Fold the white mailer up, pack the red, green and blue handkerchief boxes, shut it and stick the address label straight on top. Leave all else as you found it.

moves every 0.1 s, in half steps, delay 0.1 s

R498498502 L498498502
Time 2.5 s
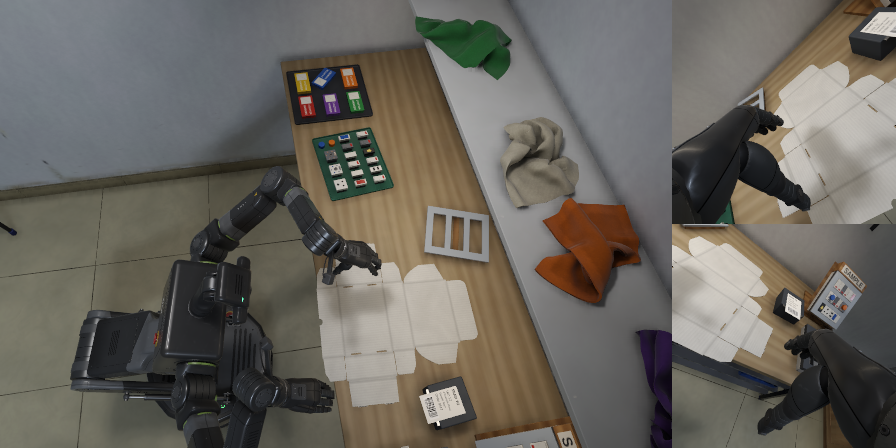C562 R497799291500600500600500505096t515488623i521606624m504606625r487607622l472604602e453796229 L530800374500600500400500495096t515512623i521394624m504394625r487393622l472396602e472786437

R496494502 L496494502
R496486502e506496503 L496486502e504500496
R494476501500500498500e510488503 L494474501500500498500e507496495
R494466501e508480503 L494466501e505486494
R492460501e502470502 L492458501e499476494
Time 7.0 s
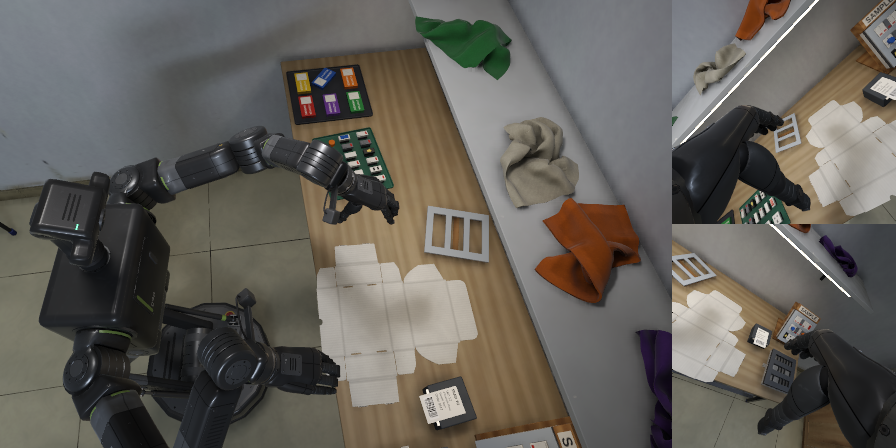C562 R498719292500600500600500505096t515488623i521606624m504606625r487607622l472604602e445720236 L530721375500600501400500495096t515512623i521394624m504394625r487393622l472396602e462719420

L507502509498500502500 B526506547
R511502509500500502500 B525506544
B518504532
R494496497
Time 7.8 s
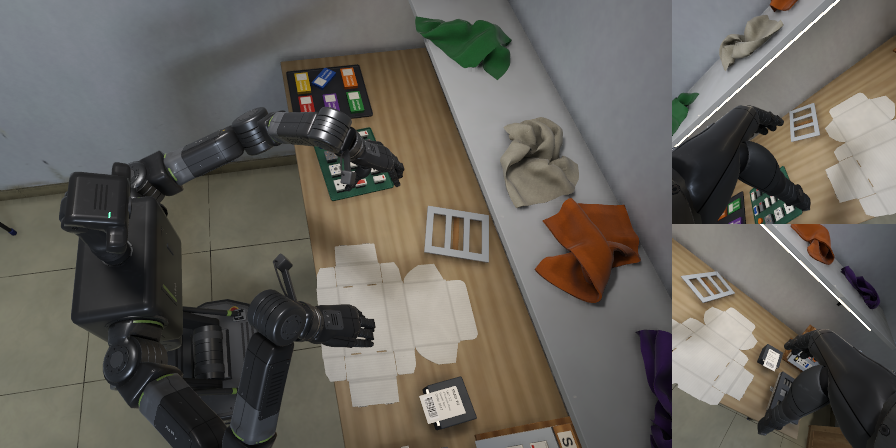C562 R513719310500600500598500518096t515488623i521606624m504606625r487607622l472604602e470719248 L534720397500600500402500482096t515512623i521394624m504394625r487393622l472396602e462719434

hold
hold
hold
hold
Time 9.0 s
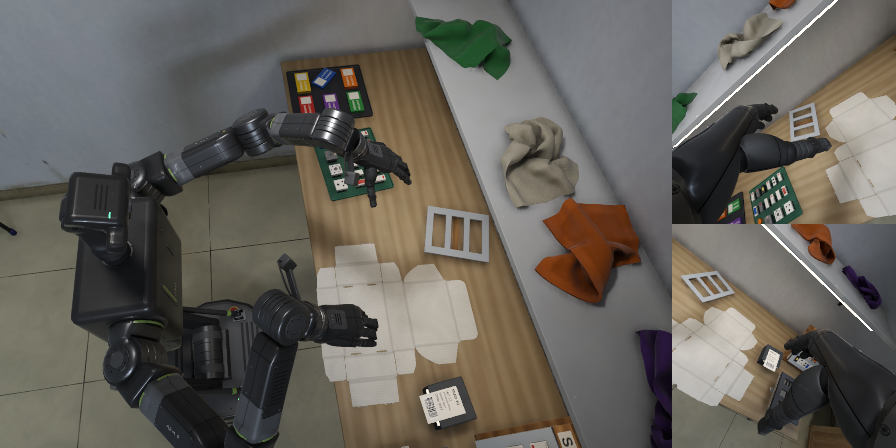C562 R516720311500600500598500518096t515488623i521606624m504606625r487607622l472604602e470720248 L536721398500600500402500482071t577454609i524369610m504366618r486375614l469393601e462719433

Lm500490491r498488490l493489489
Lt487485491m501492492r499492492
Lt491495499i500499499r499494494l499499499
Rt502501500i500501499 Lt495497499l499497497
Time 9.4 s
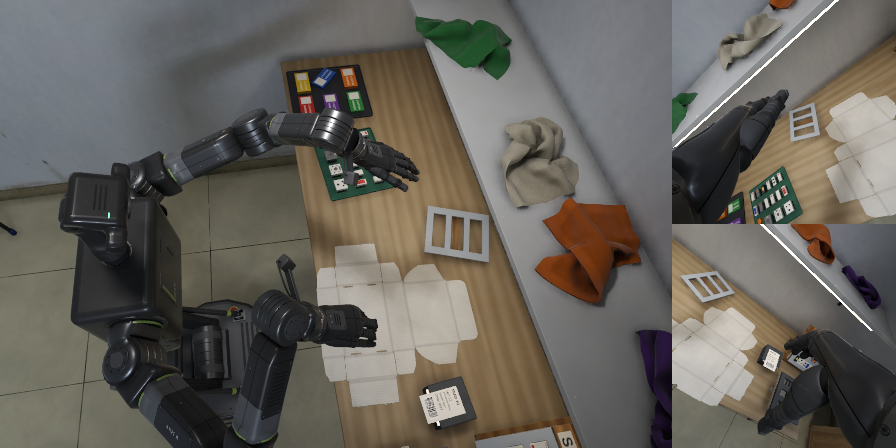C562 R515719311500600500598500518096t515488623i521606624m504606625r487607622l472604602e470720248 L536721398500600500402500482030t560398575i526359600m504349604r483357600l461381590e462719433

Rt527518502i501506497m500506499r500502499 Lm500499499l500499498
Rt554548492i503523488m500519496r499511496l498503498 Lt501500499i500499499
Rt556576473i504530481m500534487r497525488l495507495
Rt525588455i504527480m500534484r496528483l491514489 Lt501500500l499496495
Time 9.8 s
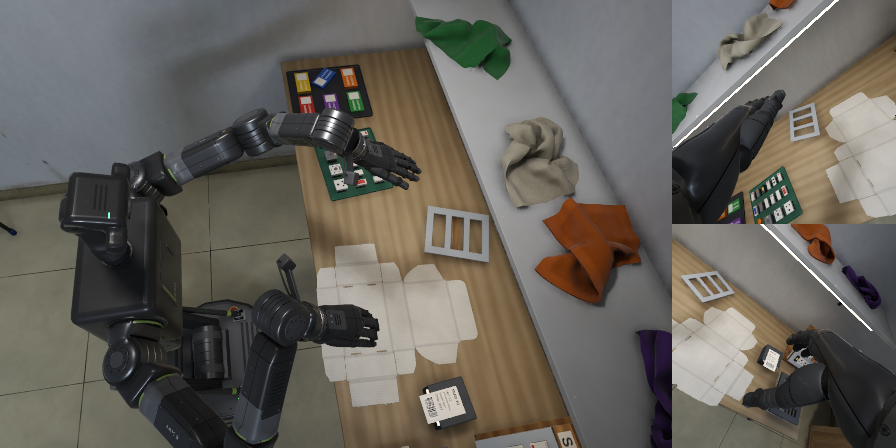C562 R515719311500600500598500518088t557517622i523620617m504620623r487614619l471605602e470720248 L536721398500600500402500482029t557396574i526358599m505347602r482355598l461382591e462719433

Rt489572458m501526482r497519487l490516486 Lt498499500i500499499
Rt478542474m501512489r498510492l493511489
Rt488516489m500506493r499508493 Lt501500500
Rt492505498i500501499r499507493l499501499 Lt501500500i501499499
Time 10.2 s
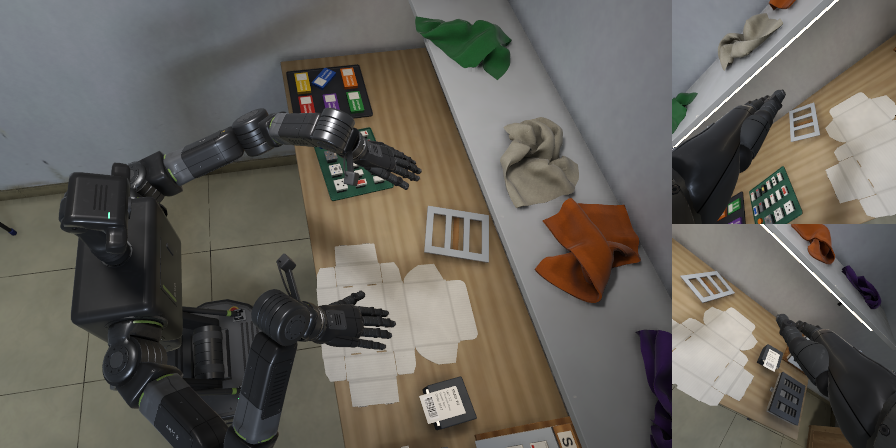C562 R515719311500600500598500518030t561601575i526641601m505651604r483639603l461619590e470720248 L536721398500600500402500482029t556396574i526357598m505347602r482355598l461380589e462719433

Rt495502501l499503497
R497502508502500500500t496502500l499504495
R496506516506498505500i500501499 Lt498500500i500500499
R493512527513496507500e502506500
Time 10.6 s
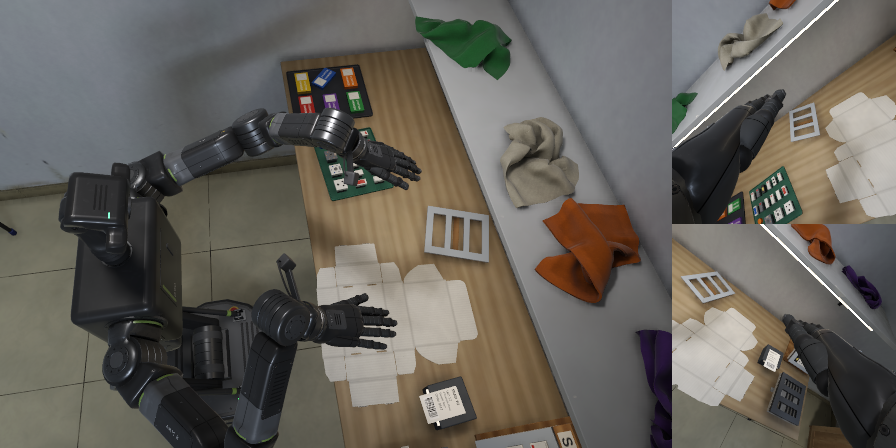C562 R515720312499600502598501519028t556604574i526642600m504653602r482645597l460621588e471720248 L536721398500600500402500482030t557396574i527357598m505347602r482355598l461380589e462719433

R490518537519496512500t501499500e500508496
R487524549526494517500t501499500i500501499e500510496 Li500501500
R482528560534494522500t499500500e502516496 Li500497496
R477530568539496528500t499500500e503522494
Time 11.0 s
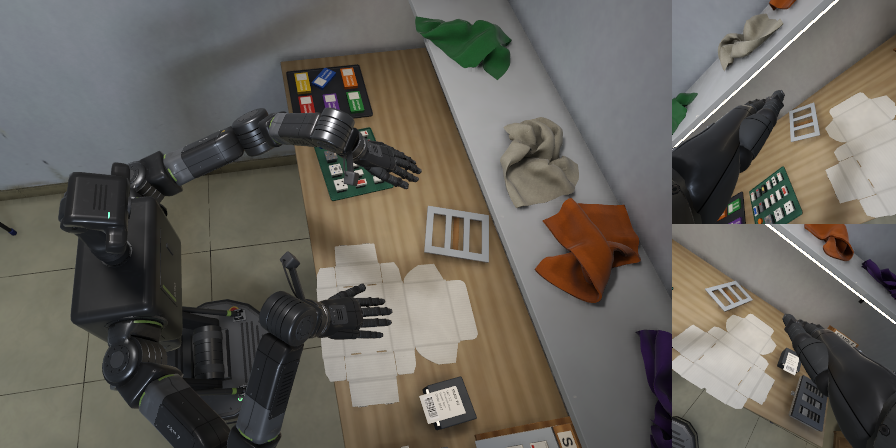C562 R514724319490598515597507523029t556603574i526642599m504653602r482645597l460621588e471721248 L536721398500600500402500482028t555396574i526361602m505347602r482355598l461380588e462719433

R470526575545498535500i500500499e504524496
R463522583552500544500e503524494
R459516586557504552500e503526494 Li500501500
R457504584562508561500i500499500e501528492 Li500497496
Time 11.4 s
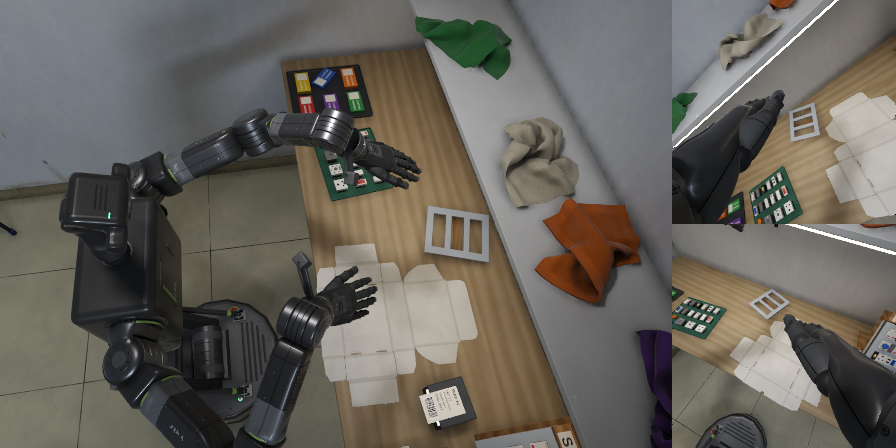C562 R506729338463579548592525529028t555604574i526640601m504653602r482645597l460621588e471726247 L536721398500600500402500482028t555396574i526360601m505347602r482355598l461380588e462719433

R459492582565514573500i501503496e501532492
R468476573568520583500i501504495e499536490
R481466564569526594500e499540490
R503458551568530604500e497538490 Li500501500
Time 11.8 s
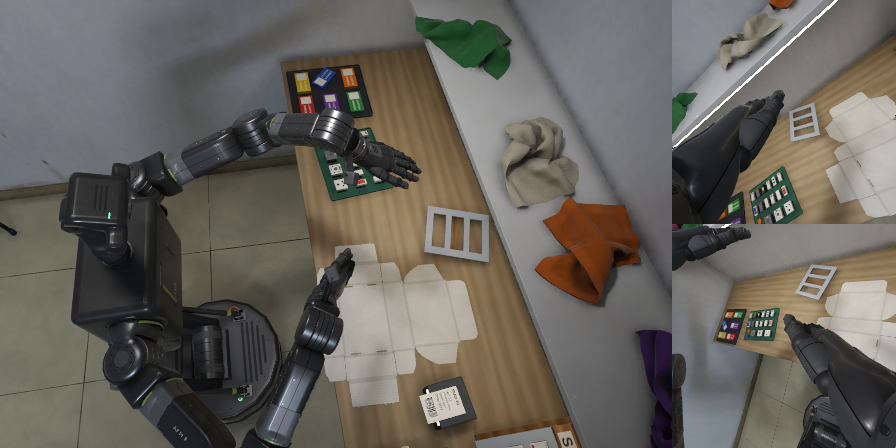C562 R499724354442523578574556538028t555604574i526640601m504653602r482645597l460621588e471733245 L536721398500600500402500482029t555396574i526359600m505347602r482355598l461379588e462719433

R528458537565534613500e497536492 Li501498497
R558466520562538623500e495540489 Li501497496
R588482503561544633500e495538489
R612510483556546637500e491538489
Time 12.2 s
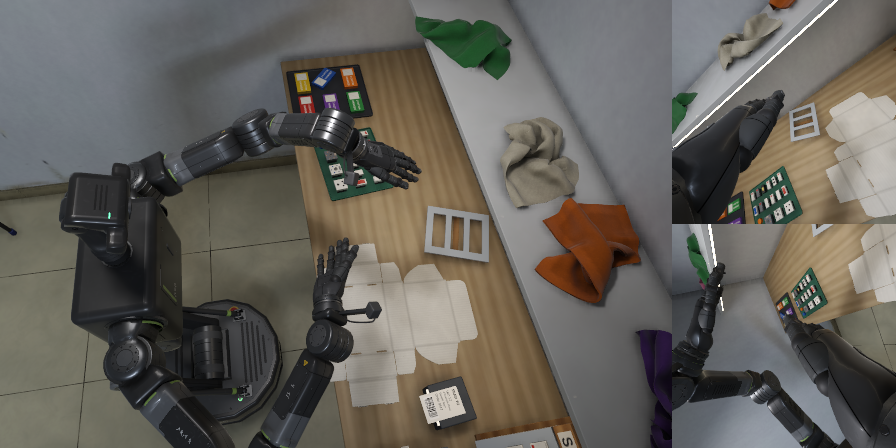C562 R508715359468457585535578552028t555604574i526641601m504653602r482645597l460621588e471738244 L536721398500600500402500482028t555396574i527360601m505347602r482355598l461379588e462719433

R630548467554550640500e489536487
R636584452550552642500 Li500497496
R633630437548554644500
R620654426548558644500
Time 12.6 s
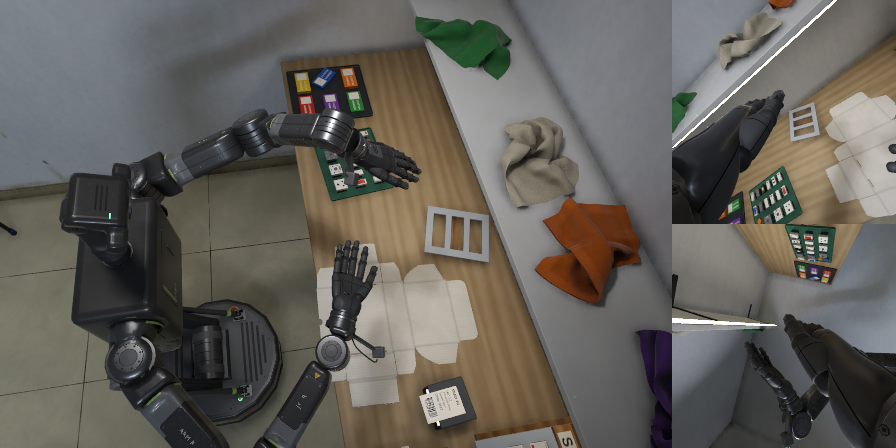C562 R541729348561442555482557580028t555604574i526641601m504653602r482645597l460621588e468748241 L536721398500600500402500482028t555396574i526360601m505347602r482355598l461379588e462719433

R607682419548564644500i500499500
R589692413548568640500i500503496
R574692411553572632500
R553682417556576622500
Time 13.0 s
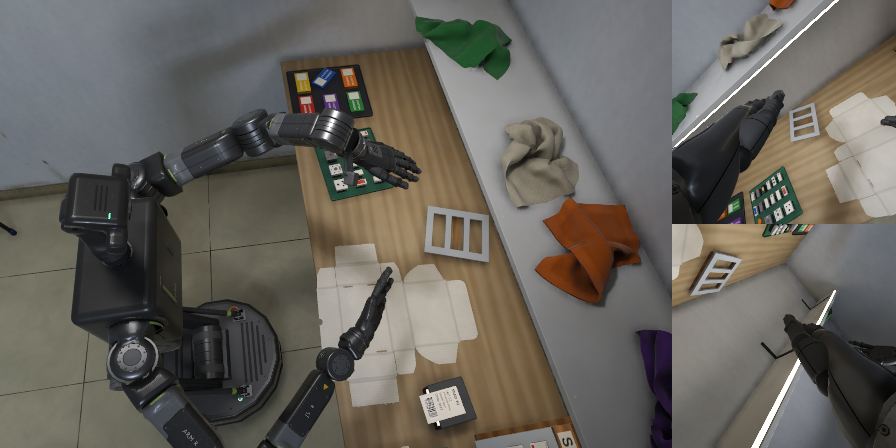C562 R560764331599504513487514598028t555604574i526639602m504653602r482645597l460621588e467753240 L536721398500600500402500482028t555396574i526360601m505347602r482355598l461379588e462719433

R532670427555580614500
R509656437553580606500l500499500 Ll500501500
R487642448548578595500
R470630457541576587500i500499500e507544529 Ll499498497
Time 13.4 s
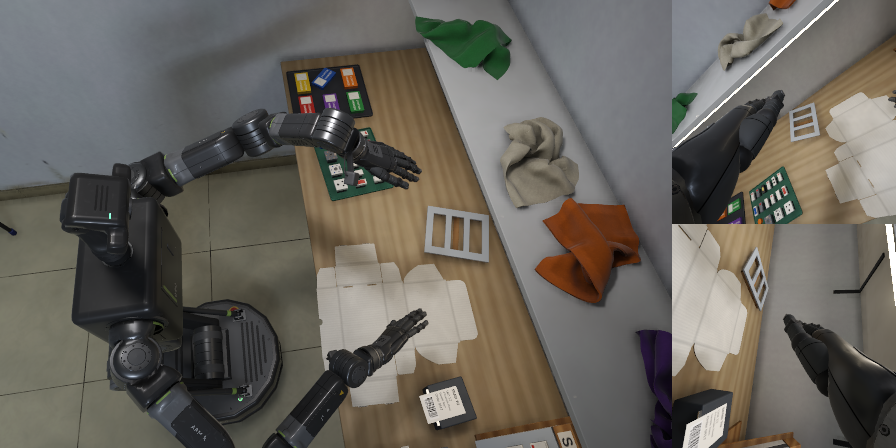C562 R564800316566573482541486590028t555604574i526641601m504653602r482645597l461620589e470761245 L536721398500600500402500482028t555396574i526359601m505347602r482355598l461380589e462719433

R458618461534572578500i501503496l499504495e505546529 Ll499496495
R452604461527566569500e500540522
R452588463518558558500e498532516
R455570465513550548500e497526512
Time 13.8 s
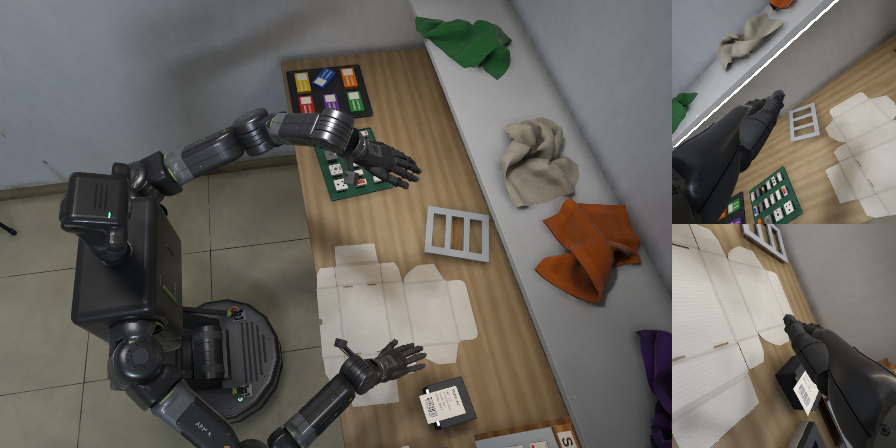C562 R553826307505599484584504554028t555604574i527641601m504653602r482645597l460620588e470770250 L536721398500600500402500482028t555396574i526359601m505347602r482355598l461380589e462719433

R457558467508542541500i500503496e497524510
R462542474505532533500i500499500e493520505 Li500501500
R470530481504524524500i500503496l500502497 Li500497496
R481518488503516514500
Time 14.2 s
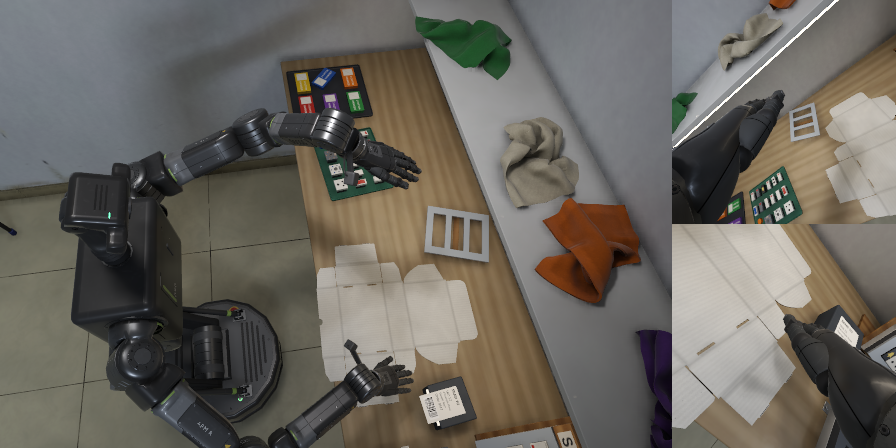C562 R544836302479597491591523534027t555604574i526639602m504653602r482645597l460621588e469774251 L536721398500600500402500482027t555396574i526361603m505347602r482355598l460380588e462719433

R490506495
R496500500500502502500
hold
Ri500499500
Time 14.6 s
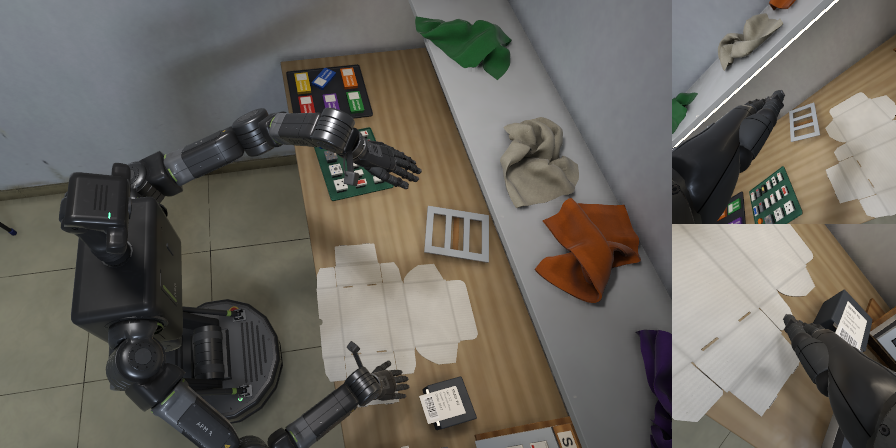C562 R543837301475597492592526530028t555604574i526641600m504653602r482645597l461620588e469775251 L536721398500600500402500482028t555396574i526359601m505347602r482355598l460380588e462719433

Ri500503497 Li500501500
Li501497496
hold
R496496502i500500499
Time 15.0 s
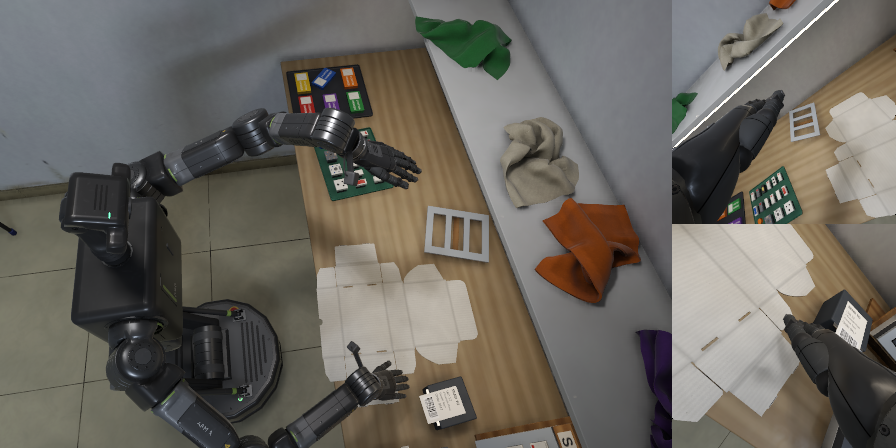C562 R543837301475597492592526531029t555604574i526642599m504653602r482645597l461620588e469775252 L536721398500600500402500482028t555396574i526361602m505347602r482355598l460379588e462719433

R496494504i500500499
Ri500500499 Li500501500
Ri501503496 Li500497496
hold
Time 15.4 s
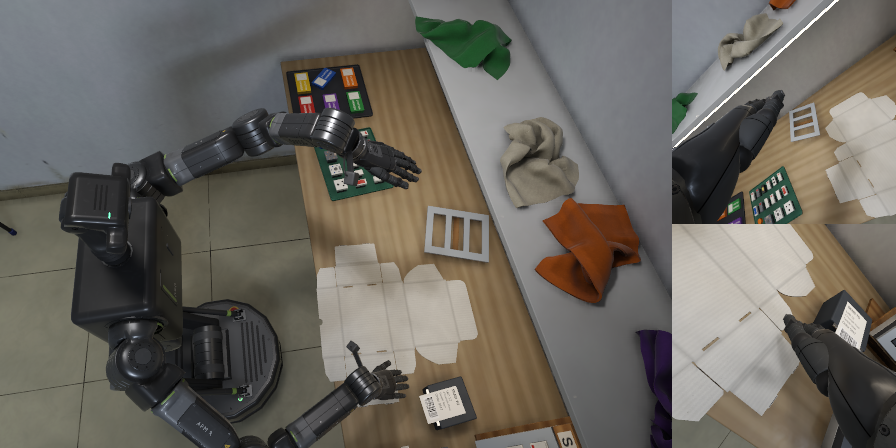C562 R543837301475597492592526530028t555604574i526640602m504653602r482645597l461621588e469775251 L536721398500600500402500482028t555396574i526361602m505347602r482355598l460379588e462719433

hold
Ri500503496 L495550506500504504500
Ri500503496 L493602511499506506500
L492638517499508510500i500501500
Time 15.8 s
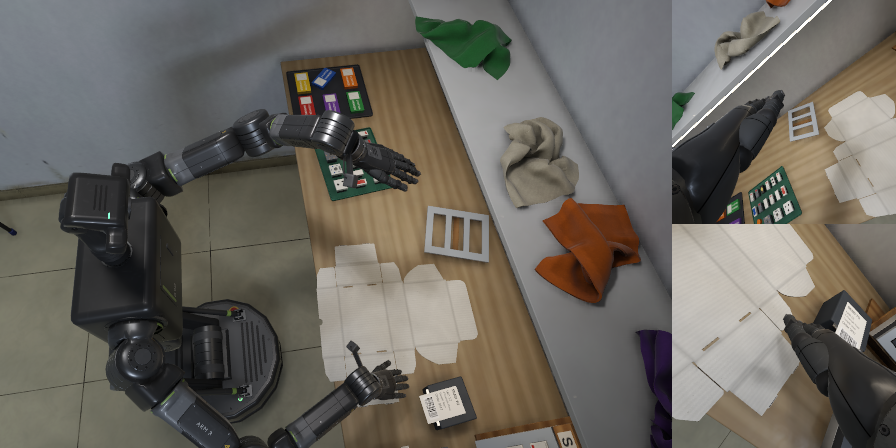C562 R543837301475597492592526531028t555604574i527640601m504653602r482645597l461621588e469775251 L536727398498600500401498483029t555396574i526359600m505347602r482355598l460379588e462721434

L492632517499510508500i500497496
L493634513499510508500e488582541
L491632511499510508500
L491634511499510510500
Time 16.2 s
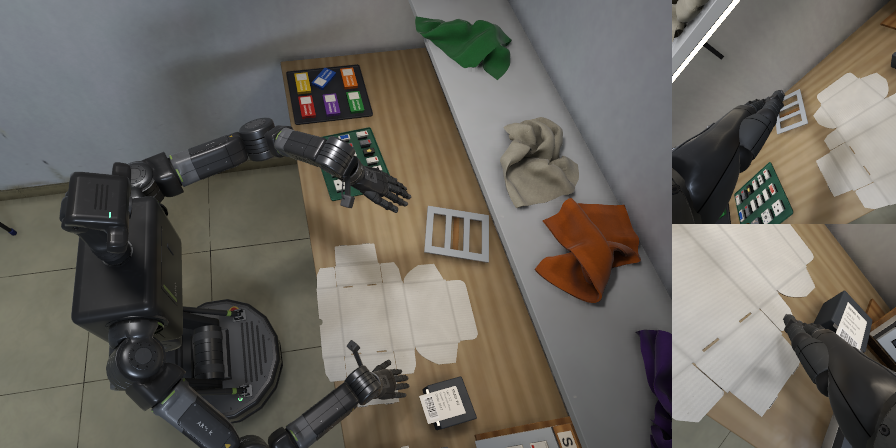C562 R543837301475597492592526531028t555604574i526640601m504653602r482645597l461621588e469775251 L535754401493600500401493489028t555396574i526359601m505347602r482355598l460379588e462739443

L493632513499510510500i500501500
L493634513499508508500l500501500
L493634513499508508500i501497496
L493634513499510508500l500498497
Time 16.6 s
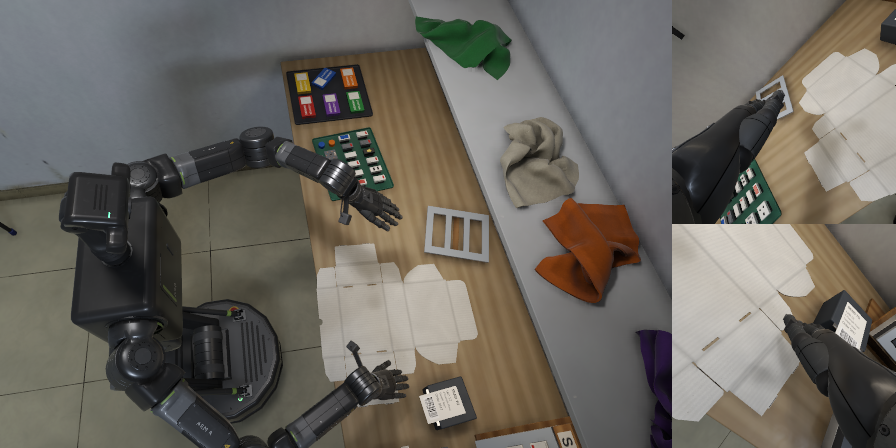C562 R543837301475597492592526531028t555604574i526641601m504653602r482645597l461621588e469775251 L533780403487599500401487496027t555396574i526362604m505347602r482355598l461381589e458754449

L493634513499510508500e479560508
L493636513499510508500e479554506
L493632513499508508500l499497496
R498496500498500498500 L493632513499508508500i500497496l499497496
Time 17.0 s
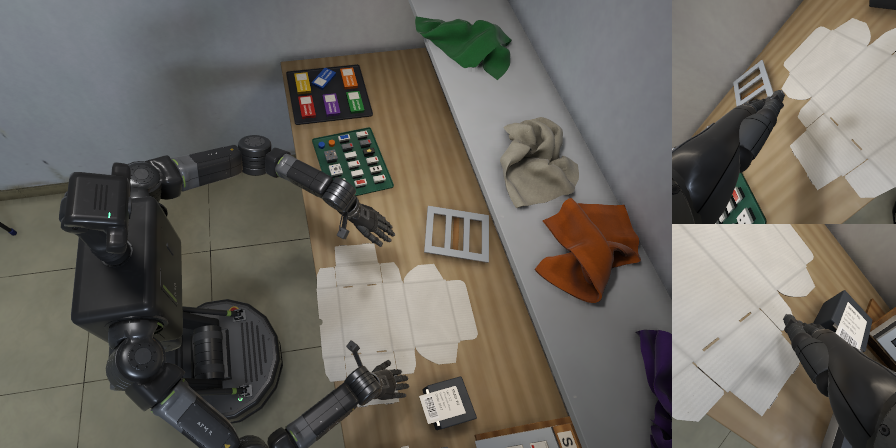C562 R543837301475597492592526531028t555604574i526641601m504653602r482645597l461621588e469775251 L532807405481598501402481502028t555396574i527360601m505347602r482355598l461380589e454766451

R498500500 L493632511499510508500
R498510500i500499500 L495626512499508506500
R498526502i500503496 L495618510500506504500
R498546502 L495604506500504502500
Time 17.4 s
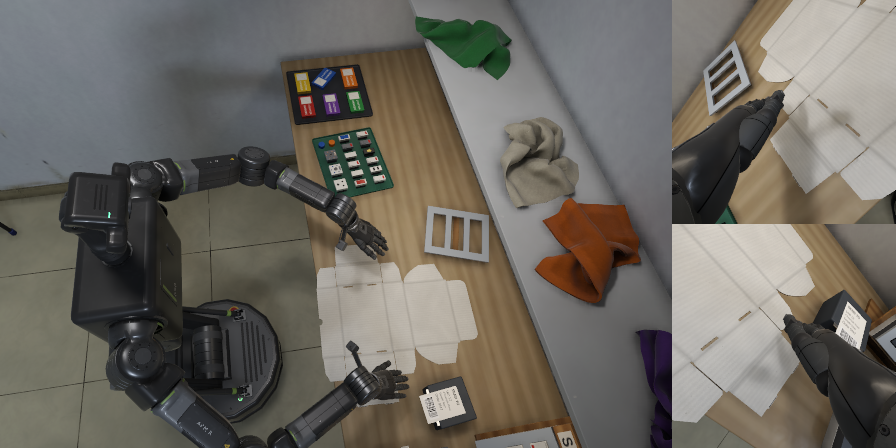C562 R543839301476597491592525530027t555604574i526639603m504653602r482645597l461621588e469776252 L531835408475597502404475508028t555396574i526360601m505347602r482355598l461379588e450779447

R498560502 L496592504
R498546500 L498556502
R498518502500500500500l500499500 L498520500
hold
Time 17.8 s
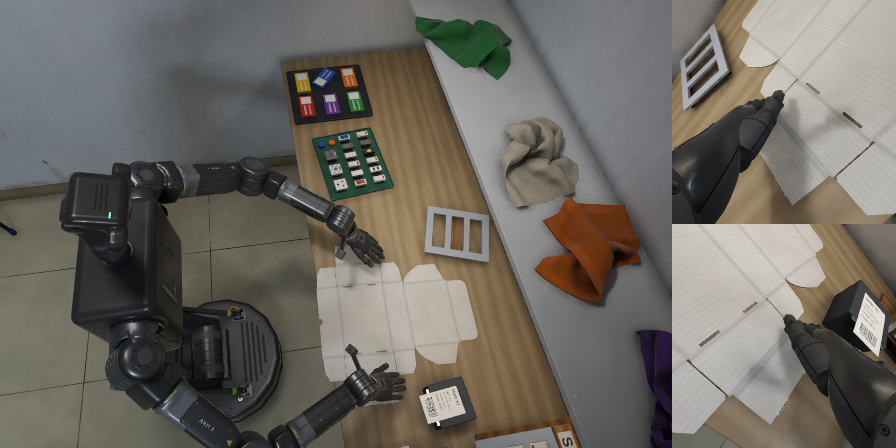C562 R543848301476597491592526530028t555604574i526641601m504653602r482645597l461621588e469779254 L531848408474597502404474510028t555396574i526359601m505347602r482355598l461379588e449784444

Ri500499500
Ri501503496l499504495
hold
hold
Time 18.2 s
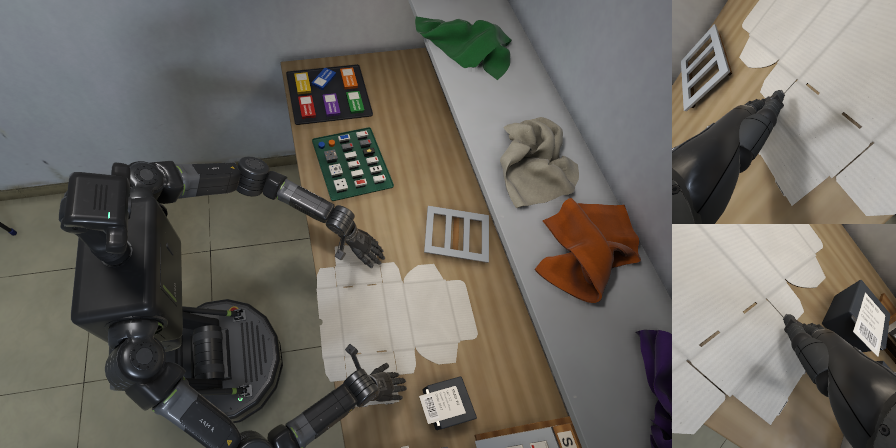C562 R543848301476597492592526530028t555604574i527640601m504653602r482645597l461620589e469779254 L531848408475597502404475509028t555396574i526359601m505347602r482355598l461379588e449784444

L498496504
Ri500499500 L498494504
Ri500503496 Li500501500
Li500497496
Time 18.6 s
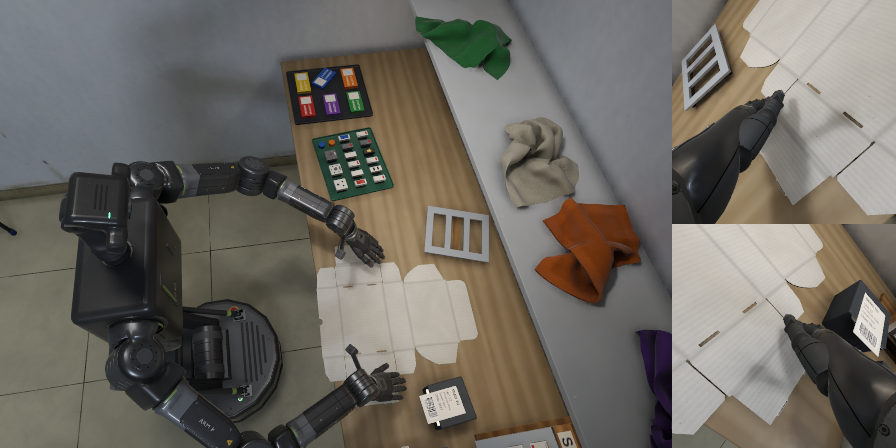C562 R543848301476597492592526530027t555604574i526639603m504653602r482645597l461621588e469779254 L531848408475597502404475509028t555396574i526360601m505347602r482355598l461379588e449784444

hold
hold
R498506502 L498508502e504496498
R498516504i500499500 L498516504
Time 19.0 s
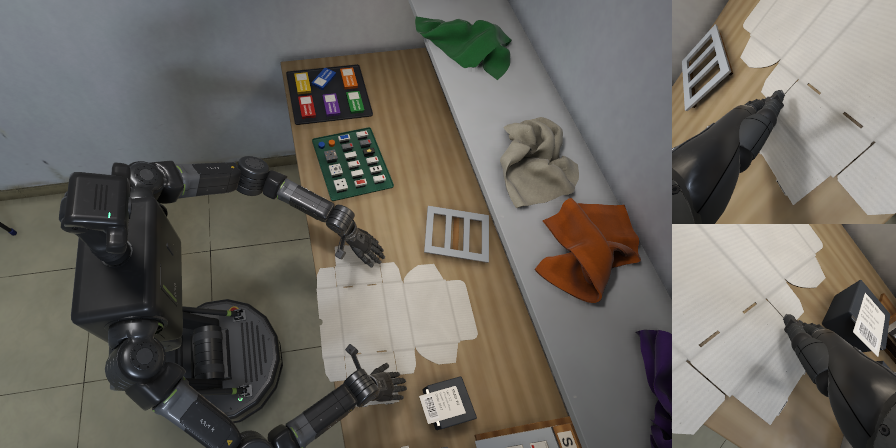C562 R543848301476597492592526530028t555604574i526641600m504653602r482645597l461621588e469779254 L531848408475597502404475509028t555396574i526359601m505347602r482355598l460379588e449784444

R497524506i500503496 L495522506
R497522506 L495522506i500501500l500501501
R497522506 L495524506i501497496
R498520504 L498520504l500498497
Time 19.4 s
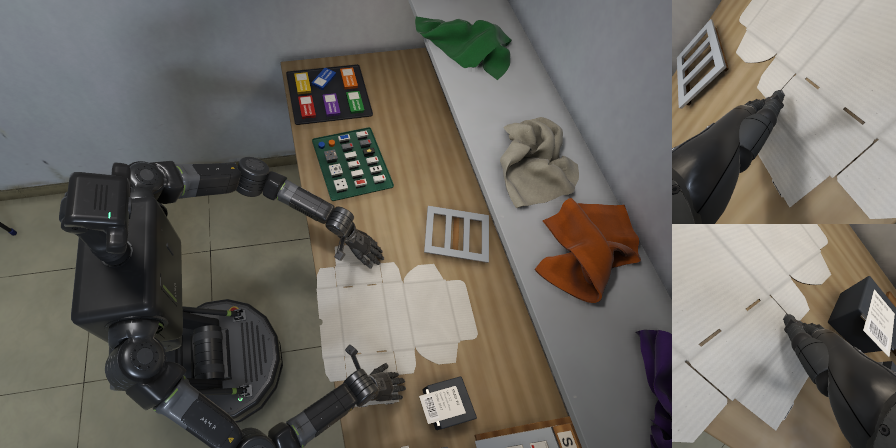C562 R543853302476597492592526530028t555604574i526641601m504653602r482645597l461621588e469781256 L531852409475597502404474509028t555396574i526361602m505347602r482355598l461380589e449784443

R498512502i500499500 L498512504
Ri501503496m501499502 L498508502l499496495
Li500497495
Ri501504495 Li500496495
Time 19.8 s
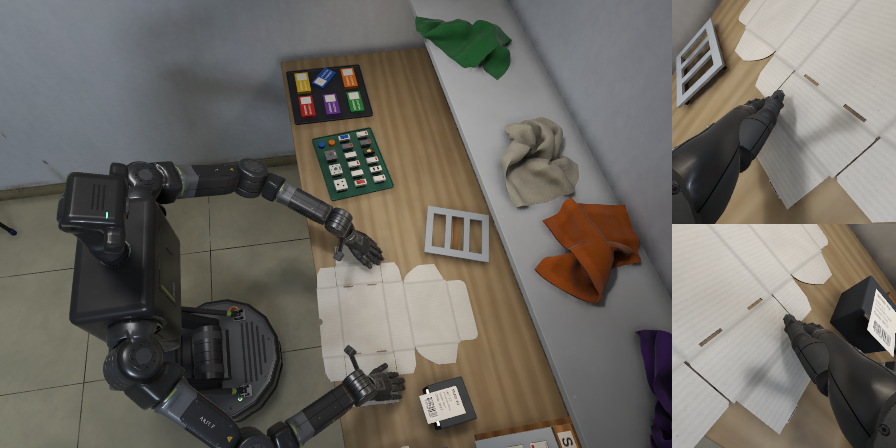C562 R543854302477597492592524530029t555604574i526641600m504655601r482645597l461621588e468782257 L531854409476597502403476510029t555396574i527359600m505346601r482355598l461380588e449785443

Ri501503495 Li500496494m499502502
Ri501503495m501499501 Li500497494
R494504503i501503495 L494502497i500500499
R487500509i501503494m501498502 L489500493
R480498514i500502494m501497503 L483498490i500501500m499502503
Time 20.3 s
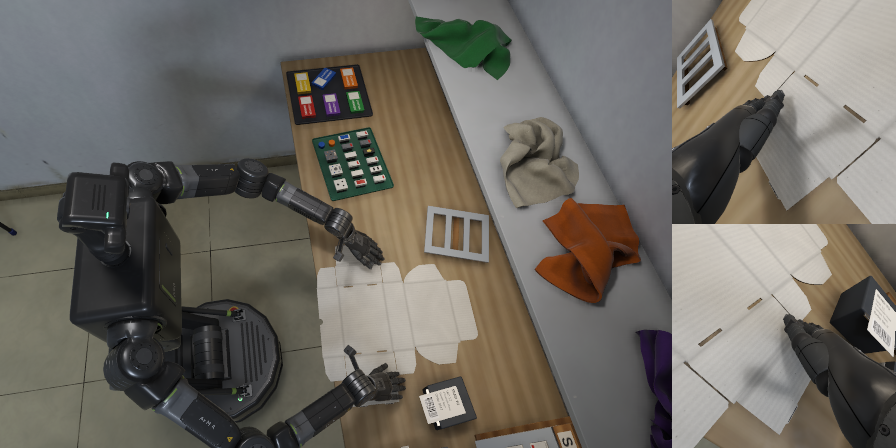C562 R543854302478597492592524530030t555604574i527642599m504655600r482645597l461621588e468782256 L531854409476597502403476510030t555396574i526358599m504346601r482355598l461379588e449785443

R476498518i500500498m502496504 L479498492i501498497
R472498515i500500499m502496505l500499500 L472498497m501503504
R470498517500498504500i500499502 L467498507502498504500i501497496
R466498521500496504500i500500501 L458498516i501496495m502502502
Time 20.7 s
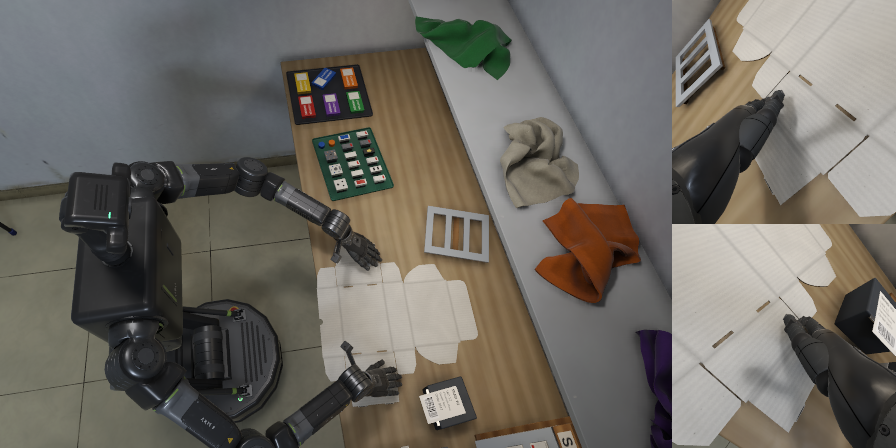C562 R540854305477597492592524530030t555604574i527643596m504654600r482645597l461621588e467782255 L528854408476597502403476509029t555396574i526360601m503346601r482355598l460379588e447786445

R459500528m502496505l499504495 L447500525500496502500
R451502531498494502500 L439502530i500497496m501502502
R448502533500494502500 L436500532500496502500i500497496m500503503
R448500533500494502500m502496505 L437500530500496502500i500497496
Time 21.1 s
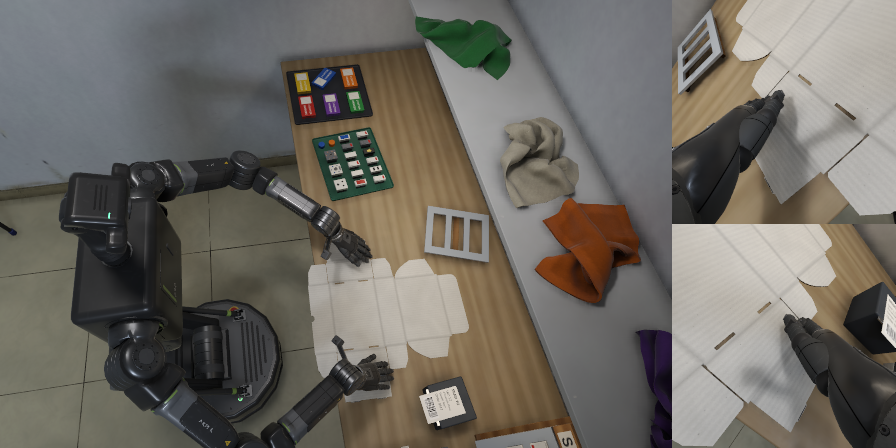C562 R533854309477597492592524532030t555604574i527643596m504654601r482645597l461620589e466783253 L519854412476597502403476507029t555396574i527358599m505346601r482355598l460379588e440787453

R448500533500496504500m503496504 L437500530500496502500
R448502533500494504500m503495504e496502498 L437500530500496502500m499502503
R448502533m503495505 L437500530500494504500i500498497
R453502529498494504500m503496504 L441500528
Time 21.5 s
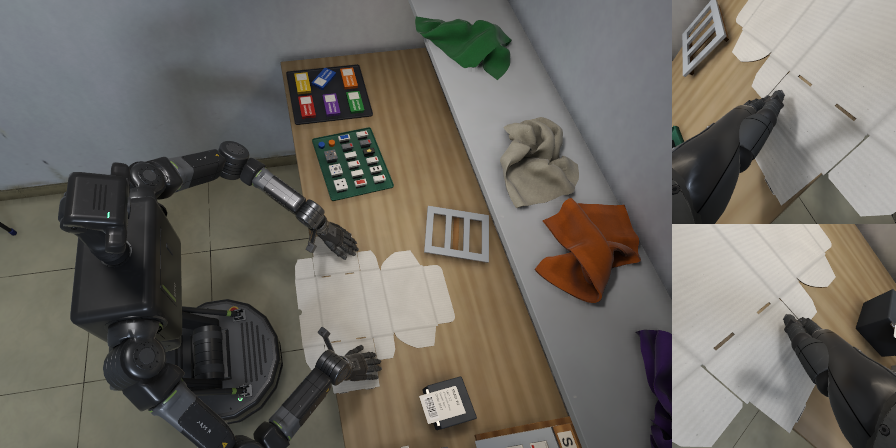C562 R523854316478597491590524535030t555604574i527643596m504653602r482645597l461621588e463784252 L506854418476597501403476504030t555396574i527358599m505346602r482355598l460379588e428787463

R457502526 L449502523500496502500i500498498l500501500e464488533
R470502519500496504500 L464500516i501497496m499502502e476490522
R481502510 L481500508l500498497e489494511
hold
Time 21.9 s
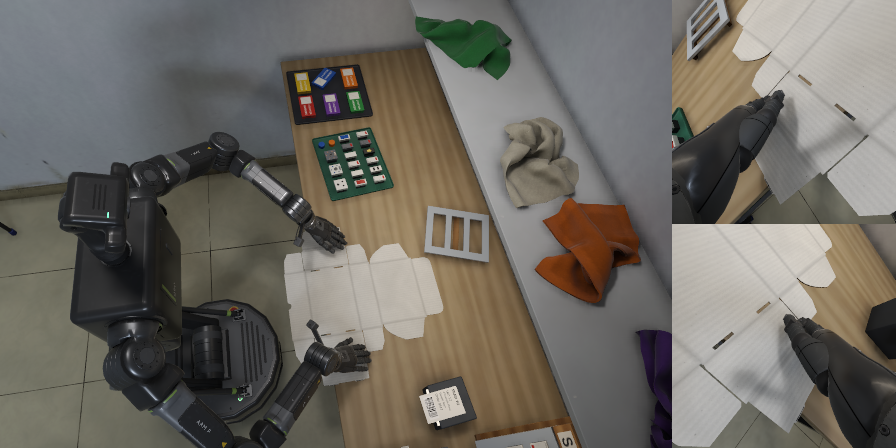C562 R517854320478597490590524537030t555604574i527643596m504653602r482645597l461621588e463785252 L498854422476597501403476502030t555396574i526357598m505346601r482355598l461381590e423786468

Lm500504504
Li500498498l499497496
R496500500 Ll499497496
R503496494 L502494504i500498497
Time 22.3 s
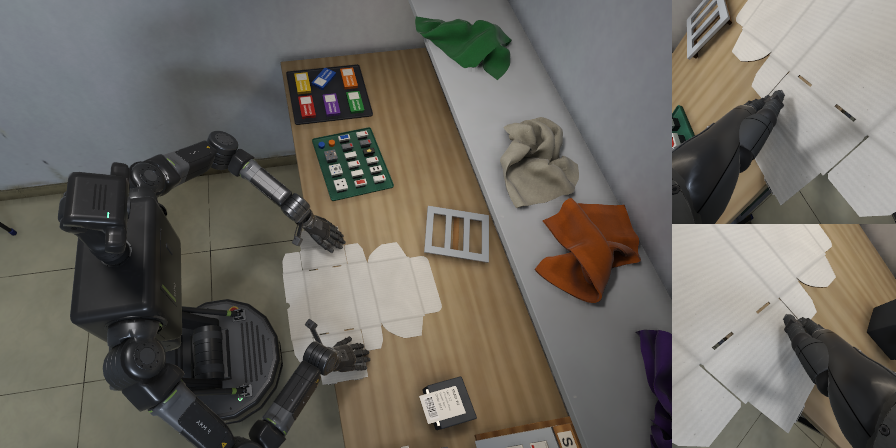C562 R517854321478597490590524537030t555604574i527643596m505653602r482645597l461621588e463785252 L497854422475597501403475502029t555396574i527357598m504347602r482355598l461380589e422785468

R509488487 L507486509i500498497
R514474483500494502500 L508474501500500498500i500500499
R520464482502488498500m499498502 L506470483499500490500i500501501m500500501
R535472475505472494500m498502498 L504488444500498476500m500498498
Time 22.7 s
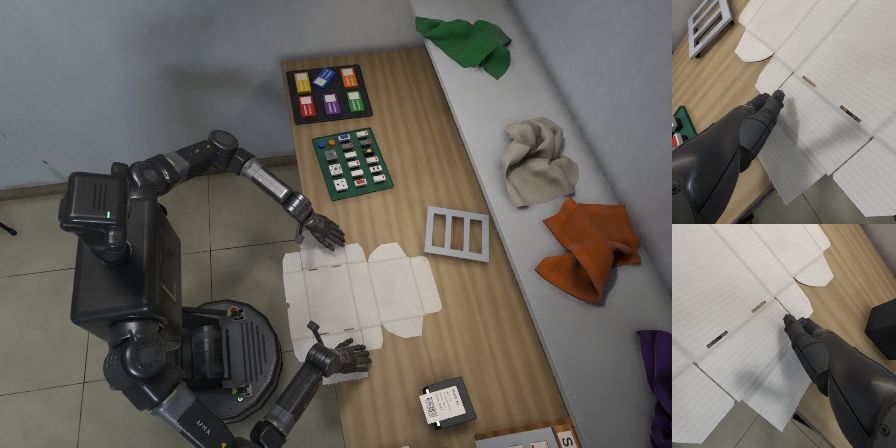C562 R518852319477597490589525538028t555604574i527643596m507650605r482645597l461621588e463784251 L498852423475597501403475502029t555396574i527355595m504350605r482355598l461379588e423785469

R548490467509456493500m498503497 L503514408500498462500m500498497
R561506458511444491500m498503497 L503536378501498452500m500498498
R565510456513440489500m499502498 L503544370499498448500
R567514457511438487500 L504548368500498446500e477592413
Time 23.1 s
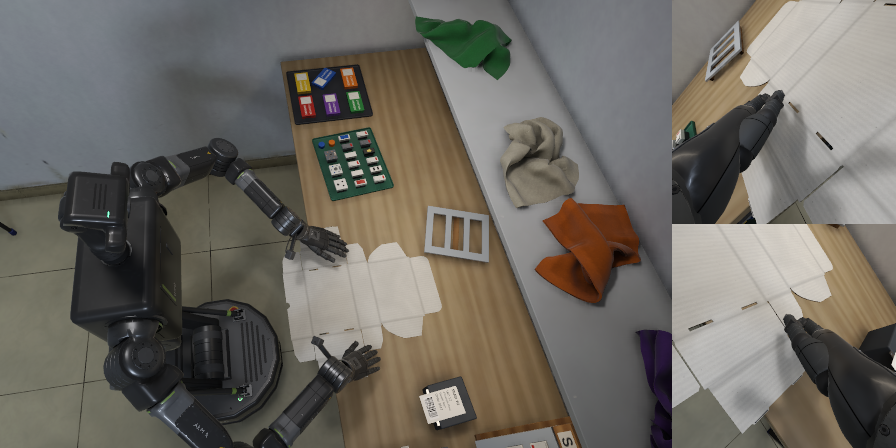C562 R527849313483598490577520561029t555604574i527643596m505652603r482645597l460621588e464780249 L500853408497600501400497501030t555396574i527356597m504347602r482355598l461379588e421792464

R563514458511440487500 L503548374499498448500m500500499e474588403
R563514458511440487500 L503546376499498448500m500499498e473584393
R560514460511442489500 L502548380501498450500m500500499e472576384
R543510472509456491500 L501532412502498462500
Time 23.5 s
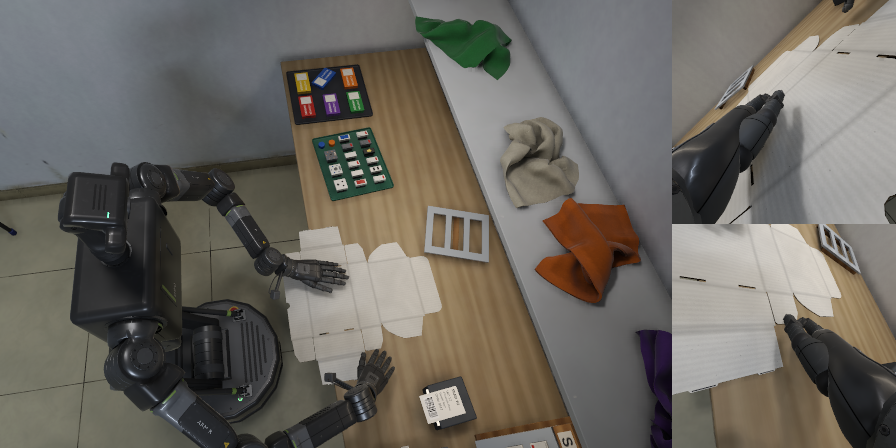C562 R542853304496600494543507590030t555604574i527643596m504653602r482645597l460621588e469782257 L503863380535594500407535499030t555396574i527357597m504346601r482355598l461379588e415813440

L501514456500500480500m500501501
Rl500499500 L500500496t500499500
hold
hold
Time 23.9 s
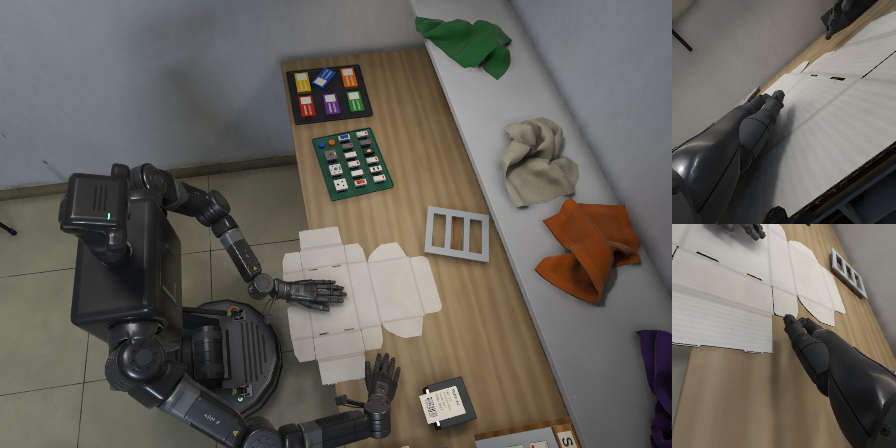C562 R547854301499600497530503595030t555604574i527643597m504653602r482645597l461621588e472782262 L503867371547588500412547498030t556396574i527357597m504347602r482355598l461379588e414816434

Rl499504495
R500498500 Lt501501500
R500498500 Ll500501501
Lt500500501l500498497
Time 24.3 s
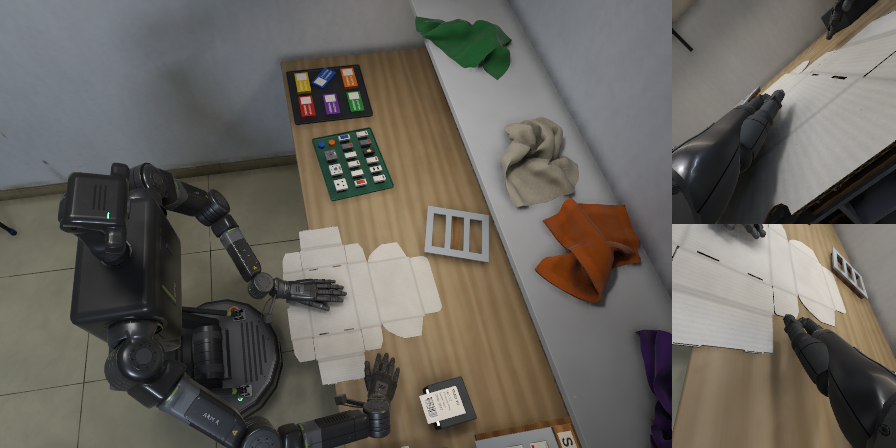C562 R547854301499600497530504595030t555604574i527643597m504653602r482645597l461620589e472782262 L503867371547588500412547499029t556396574i527357597m504347602r482355598l461379588e414816434

R498498502
hold
hold
L498510502
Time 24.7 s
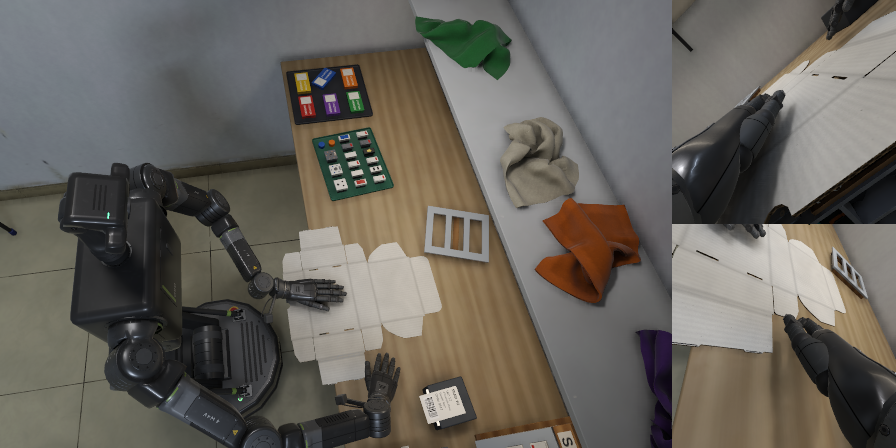C562 R547854301499600497530504595030t555604574i527643596m504653602r482645597l460621588e472782262 L503867371547588500412547499030t556396575i527357597m504347602r482355598l461379588e414816434

L498520502l499498497
L500524502500500496500
L502518500503500490500
L504512502504500484500
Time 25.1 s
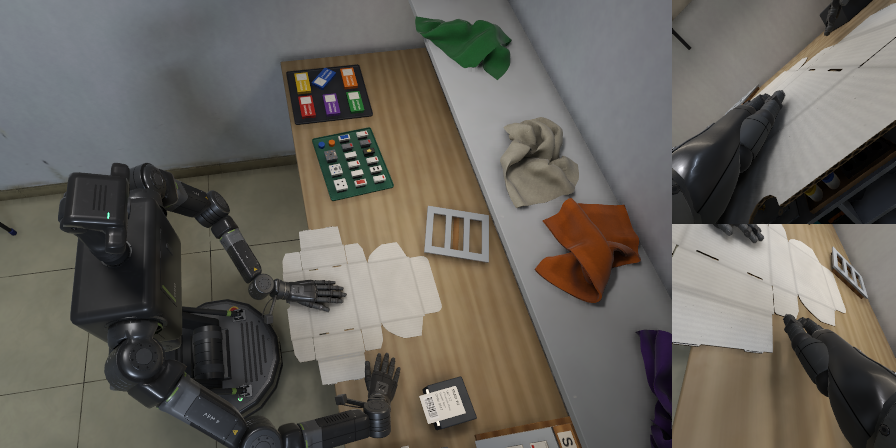C562 R547854301499600497530504595030t555604574i527643597m504653602r482645597l460621588e472782262 L504870372548588501412548499030t555396575i527357597m504347602r482355598l461380588e413817433

L504506502504500478500
L506506505505500474500
L508506505505500472500l499497496
R497498506 L510504505505500472500
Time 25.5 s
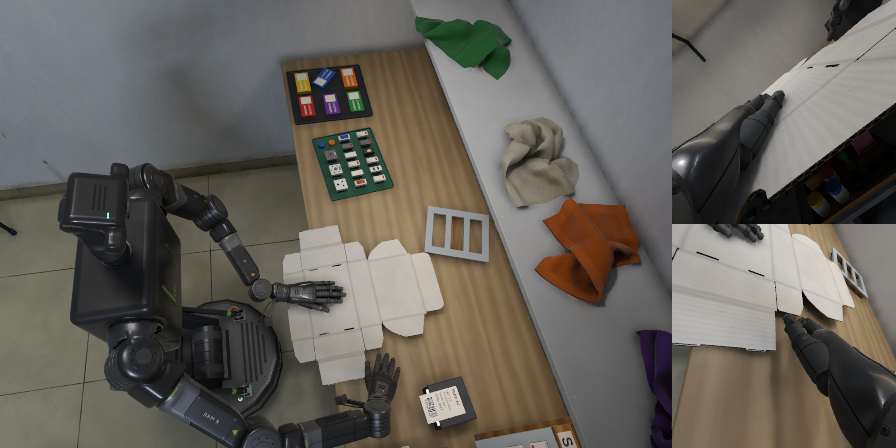C562 R547854301499600497530504595030t555604574i527643597m504653602r482645597l460621588e472782262 L505871372559581503419559500029t555396575i527357597m504347602r482355598l461379588e412818430

R495498512 L510504505507500473500l500498496
R494498523 L508504505506500477500l500498496
R493496533 L506504505504500482500t501500500l500498496
R490490541 L504504502501500490500l499498496
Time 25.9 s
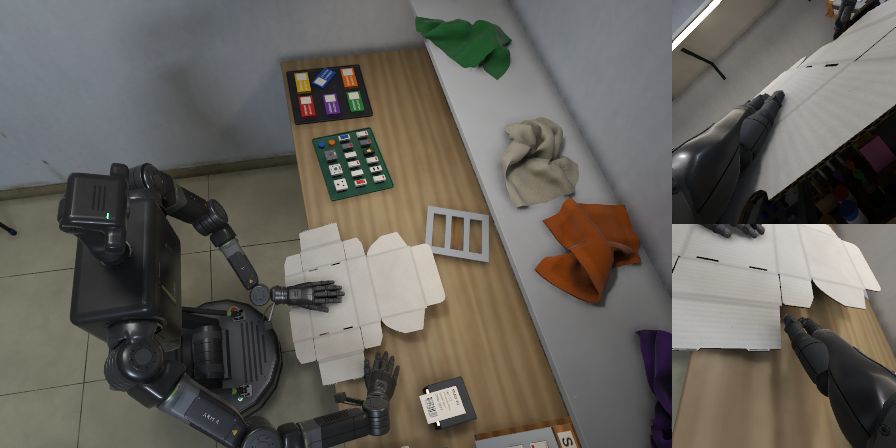C562 R546854304499600497530503595030t555604574i527643597m504653602r482645597l460621588e472782262 L508871372573568506432573503029t555396574i527356597m504347602r482355598l461378587e413819425

R486482543498498498500 Ll499498496
R483462528493496493500 L500502504t502501500l499499495
R480442516487492489500 Lt502501500l500498495
R479428510482490484500 Lt501500500l500499498
